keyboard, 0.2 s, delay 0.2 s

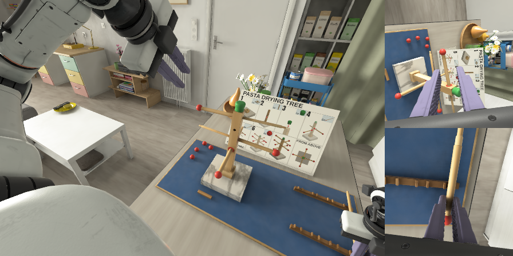R 463 577 167, 18 98 -10, 84 -21 -49, 12. L -28 151 434, 35 71 61, 34 -70 62, 30. Base. Head 45 36. Camera 624, 0 59 81, 100 0 0

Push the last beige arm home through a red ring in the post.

R> a1 r31 s3 i2 e11 x12 L> s1
